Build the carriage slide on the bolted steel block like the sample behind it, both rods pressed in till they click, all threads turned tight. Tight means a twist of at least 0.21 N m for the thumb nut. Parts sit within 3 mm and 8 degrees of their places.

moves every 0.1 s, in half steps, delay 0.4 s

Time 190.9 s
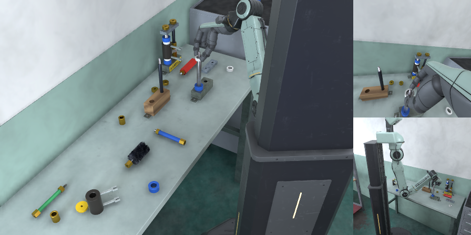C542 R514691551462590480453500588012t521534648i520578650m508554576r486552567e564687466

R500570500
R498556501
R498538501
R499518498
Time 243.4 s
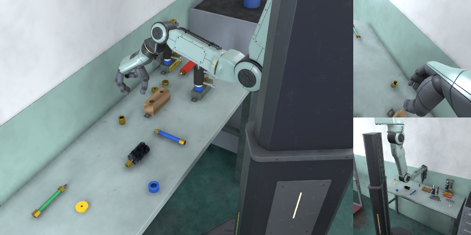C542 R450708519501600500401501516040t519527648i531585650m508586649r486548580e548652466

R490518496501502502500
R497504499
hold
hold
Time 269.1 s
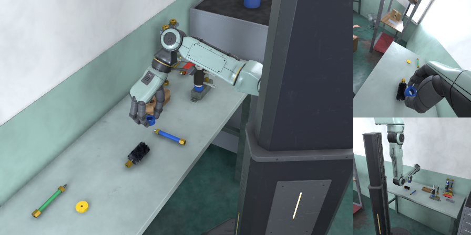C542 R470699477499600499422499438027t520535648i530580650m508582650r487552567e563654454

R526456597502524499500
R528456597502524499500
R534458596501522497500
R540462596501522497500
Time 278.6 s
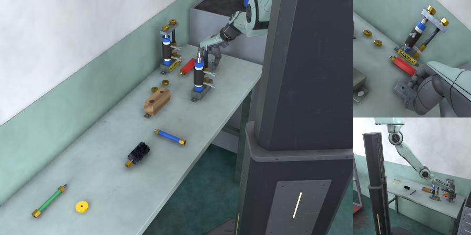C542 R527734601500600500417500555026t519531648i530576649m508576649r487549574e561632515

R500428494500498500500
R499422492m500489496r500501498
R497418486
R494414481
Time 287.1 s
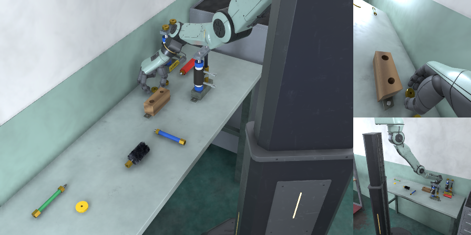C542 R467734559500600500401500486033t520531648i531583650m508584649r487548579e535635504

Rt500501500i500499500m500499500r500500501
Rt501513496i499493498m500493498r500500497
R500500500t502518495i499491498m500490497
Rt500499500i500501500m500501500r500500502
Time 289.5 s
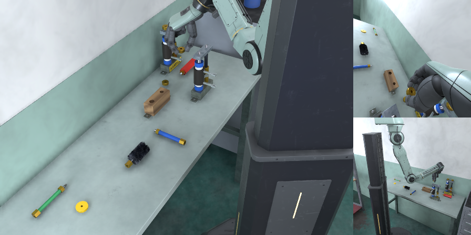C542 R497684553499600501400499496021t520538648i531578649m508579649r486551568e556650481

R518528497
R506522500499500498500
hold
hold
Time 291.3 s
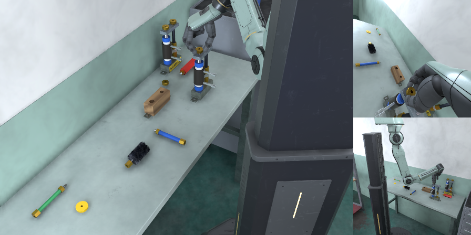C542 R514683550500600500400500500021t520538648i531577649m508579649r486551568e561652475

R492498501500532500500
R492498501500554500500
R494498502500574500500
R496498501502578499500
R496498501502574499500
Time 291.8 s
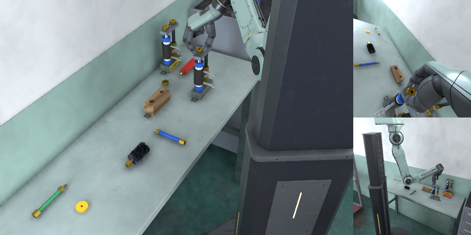C542 R513683550500600500400500504021t520538648i531577649m507578649r486551568e561652474

R496498501503570501500
R497498503503566501500
R497498503503562501500
R497498503502562499500
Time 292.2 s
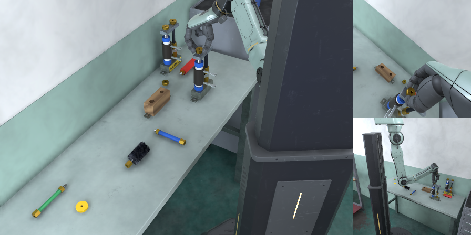C542 R513683550501600499414501550021t520537648i531576649m507577649r486551568e563654462

R499498503502562499500
R499498503502562499500
R499498503500562500500
R499498503500566500500
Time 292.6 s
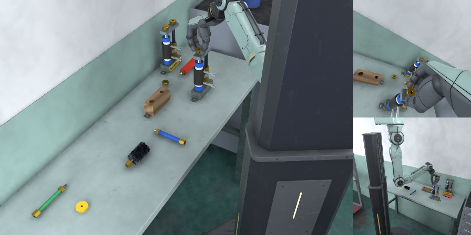C542 R513683550500600499448501586021t520537648i531576649m507577649r486551568e565655453

R499498503502568499500
R499498503502572499500
R501498502500580500500t501516495i499494498m501496498
R501498502500582500500t500511497i499496499m500497499
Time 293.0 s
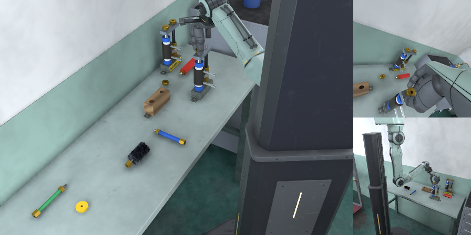C542 R513683550500600499492501600021t520537648i531576649m507577649r486551568e565655454

R501498502499574498500t500502500i500499500m500499500
R501498502499548498500t500499500i500501500m499500500
R503498501499488498500
R502500499499434498500t501500500i500501500m500501500
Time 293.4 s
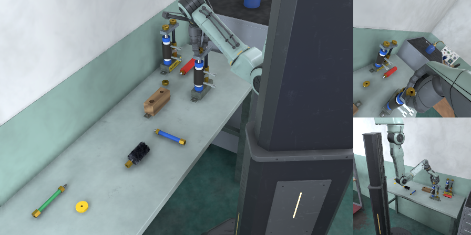C542 R512683550499600500546500589021t520537648i531576649m507577649r486551568e558654461

R504500499500418500500t501500500i500502500
R502498499501418502500m500502500
R500498500501424502500t500500499m500501500
R498500501501430502500m500500499
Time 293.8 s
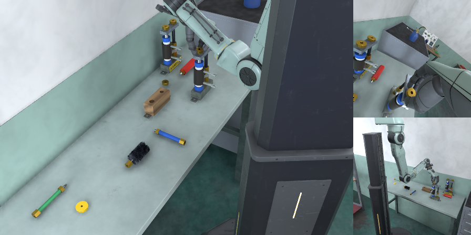C542 R512683551500600500568500573024t519535648i531577649m507578649r486551568e552652466

R501500502501434502500t499500499m500499500
R500498500503434501500
R502500499501436502500
R501500502501438502500
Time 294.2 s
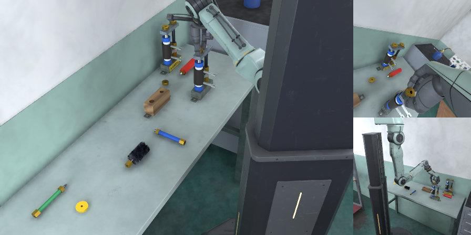C542 R513683550500600499514501599026t520534648i531579649m507580649r486551568e562654456

R501500502501436502500t500501500
R498498501500436500500
R498498501500436500500
R501500502498434501500
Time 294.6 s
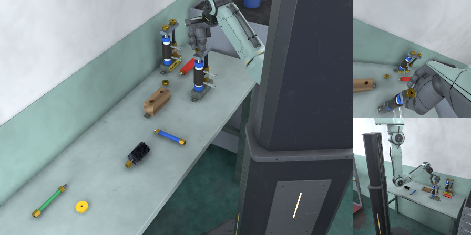C542 R513683550500600500465501594027t520533648i531579649m507579649r486551568e566655453

R501500502498430501500
R501500502498426501500t500502501
R499500503498420501500t499498501i500499501m501499501r500497512
R499500503498412501500i500497501m501497501
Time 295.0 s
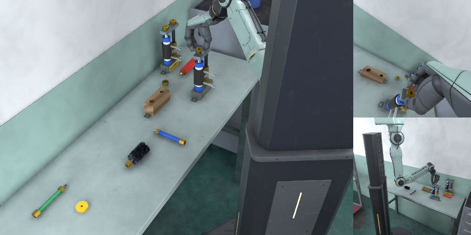C542 R512683550501600500425500566027t520533648i531579649m507579649r486551568e564654457

R500498500498426501500i500496500m501496500
R500498500498494501500i500494500m500495500
R500500500497560499500i500494500m500495500
R500500496499584498500i500499500m500495500
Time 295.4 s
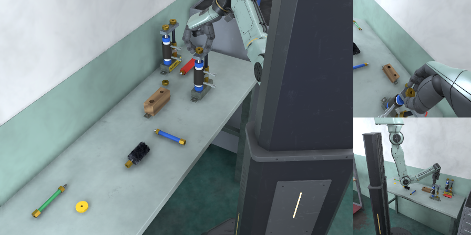C542 R513683550500600501401500516027t520533649i531579650m507579649r486550570e562653471

R500498496500582500500t500502500i499498500m500499500
R502500499500580500500t501508498i499495498m500497498r500500499
R503502501500574500500t501515497i499492498m499493497r500500496
R502500499502566499500t502519495i499490497m499489495
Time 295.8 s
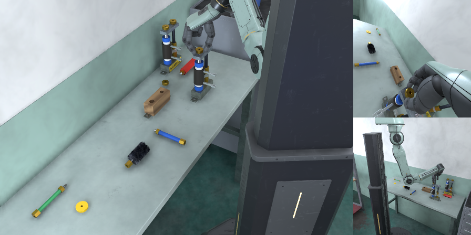C542 R512683551500600500400500499025t519531649i531575650m508574650r486548580e561652474

R502500499502564499500r500500496
R500500500502564499500t501518495i498490496m500489495r500500497
R500500500502562499500i498490497r500500497
R500500500500562500500r500501497
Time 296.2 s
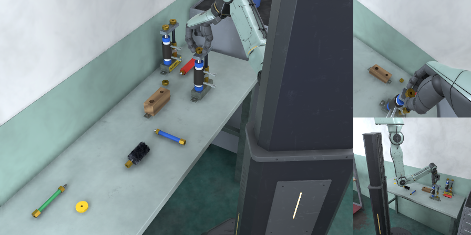C542 R512683550500600499421500562022t519533649i531573650m508575650r486548578e564654459

R502500499500562500500m499489496r500501497
R501500497500564500500
R499500498499564498500r500501497
R499500498499566498500
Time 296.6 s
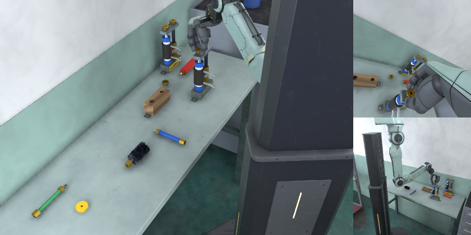C542 R512683550500600500459500591021t519533648i531572650m508574650r486549574e566655453

R499500498499570498500
R499500498499576498500r500501498
R499500498499578498500t501512497i498493498m500492497r500501499
R499500498498572501500t500504499i500498499m500498499r500500501
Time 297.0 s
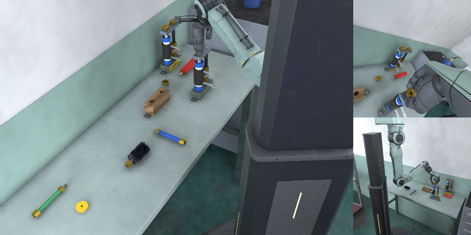C542 R513683551499600500506500600021t519534648i531572650m508574651r486550570e564654455

R499500498498552501500t500499500i500501500m500501500r500499501
R499500498497492499500
R499500498497436499500t500499500i500501500
R501500497498416501500t500499500m500500499
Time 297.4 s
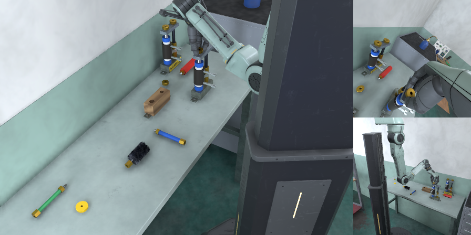C542 R513683551500600501558499581021t519534648i531572650m508574651r486551568e555653464

R501500497501418502500t500496500i500503500m500503500
R500500500501422502500t500496500i499506499m500507499r500499504
R498500501500428500500i499507499r500499507
R498500501501432502500t501500500i499505499m500502499
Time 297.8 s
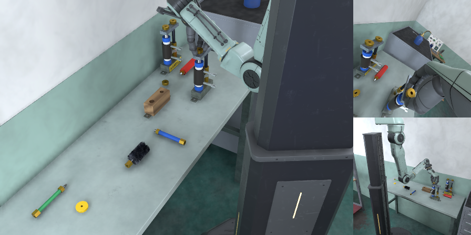C542 R513683551500600500558500582024t519532648i532575651m508577651r486550569e555653464

R500498500501434502500t501502500i500501500r500499506
R502498499501436502500t500503500i500499500r500499504
R500498500501438502500t500502500r500500503
R500500500501438502500i500499500r500500502
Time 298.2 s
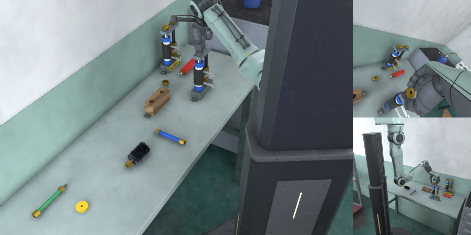C542 R513683550501600499509501600032t519529648i531579650m508581650r486549571e564654455

R499500503501436502500
R501500502501436502500
R501500502500436500500
R501500502500430500500
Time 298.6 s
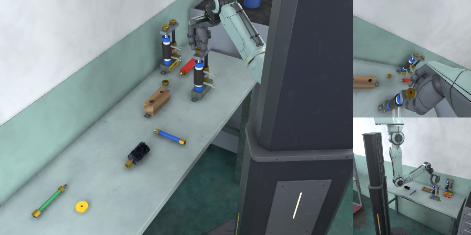C542 R513683550501600499455501589032t519531648i531582650m508582650r486548579e566655453

R500500500498426501500
R500500500497422499500t500502500i500498500m500498500
R501500502497414499500t500504500i500495500m500495500
R501500502498414501500t500504500
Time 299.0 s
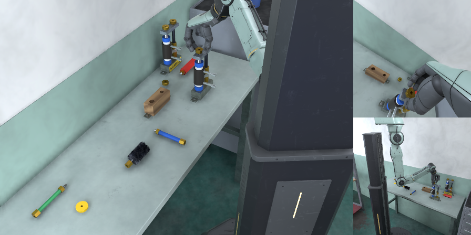C542 R512683550500600501418500558031t519531648i531581650m508582650r486548580e564654459

R500498500498446501500t500499500i500495500m500495500
R500498500499482498500i500495500m500495500
Ri499500500m500495500
Rt500501500i499499500m501500500
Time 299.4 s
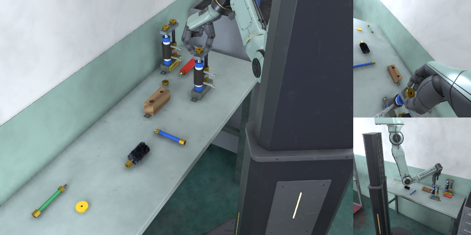C542 R513683550500600500400500501028t520532649i531579650m508580650r486548580e561652475

R502500499498506501500t501508499i499496499m500498499r500500499
R500502500498540501500t501512498i500494499m500496498r500500496
R500502500500576500500t501510498
R501500497502586499500t501511497i499495498r500500496
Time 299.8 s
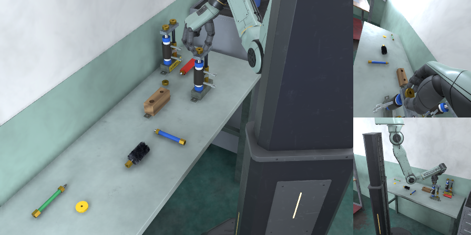C542 R512683550500600500403500476025t519531649i531575650m508574650r486548580e559650482

R501500497502582499500t501512497i499494498m500494498r500500497
R499502498500578500500t502514497i498493498m499493497r500500497
R500500500500574500500t503516496i498492497m499492496r500501497
R499500498502568499500i498492497m499492496r500501497
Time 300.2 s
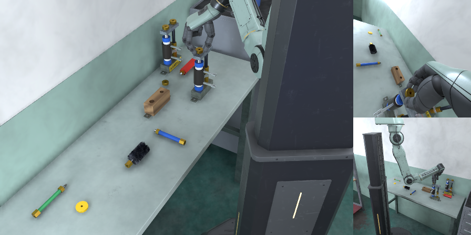C542 R512683551500600499400500497023t519533649i531575650m508574650r486548577e561652474

R499500498502564499500i499491497r500501497
R499500498502564499500m500493497r500501497
R499500498502562499500
R499500498502562499500
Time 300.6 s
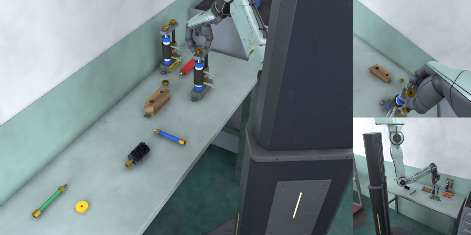C542 R513683551500600499420501560022t518534648i531574650m508574649r486549573e564654459

R499500498502562499500r500501498
R499500498500564500500
R497500499500566500500
R497500499500566500500
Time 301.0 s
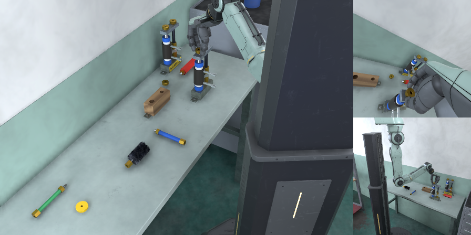C542 R513683550500600499457500590021t519534648i531574650m507574649r486550569e566655453

R497500499499570498500t504516496r500501500
R497500499499576498500
R497500499499578498500t503512497i498493498m500494498
R498500501499574498500t500504499i499498499m500498499
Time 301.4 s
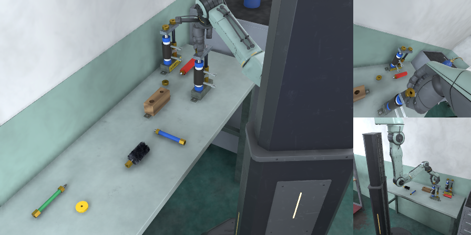C542 R513683550499600500504500600021t519534648i531574650m507574649r486551567e564654455

R498500501499558498500t499500500i501500500m500501500r500499500
R497500499499500498500t499499500i501500500
R497500499499440498500i500501500m500501500
R501500497500418500500t501499500
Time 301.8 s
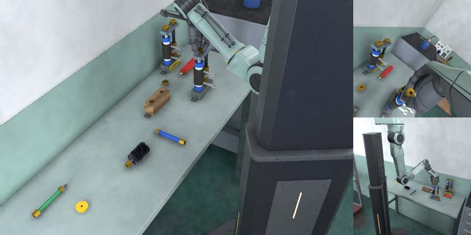C542 R513683550499600500557500582021t519534648i531575650m507574649r486552567e555653463

R502498499501420502500t500497500i500503500m500502500
R500498500501422502500t500497500
R498500501500428500500t500498500i500502500
R498500501500434500500t501500500i500503500m500502500r500499504
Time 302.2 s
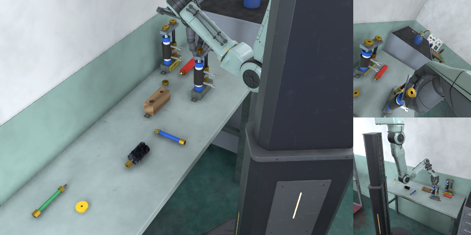C542 R512683550501600500558500581024t518533648i532576650m507577650r486551567e554653464

R500498500501436502500t501501500i499502500r500498507
R502500499501436502500r500497508
R503500501501436502500m501501500r500499507
R501500502501438502500r500500505
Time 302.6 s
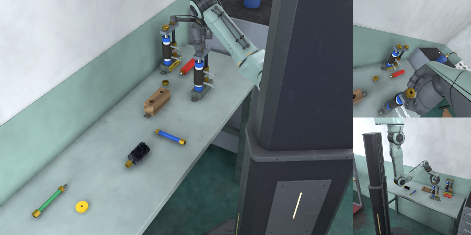C542 R513683550501600499503501600029t518530648i532579650m507579650r486551567e564654455

R499500503501438502500r500500504
R500500500500436500500r500500502
R502500499500436500500
R500500500498432501500
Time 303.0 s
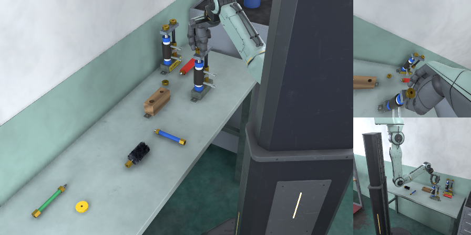C542 R513683550501600500456501590030t519531648i531581650m508580650r486548576e566655453

R500500500498426501500
R501500502500420500500t500502500i500498500m500497500
R501500502499414498500t500504500i500495500m500495500
R500500500497418499500m500495500
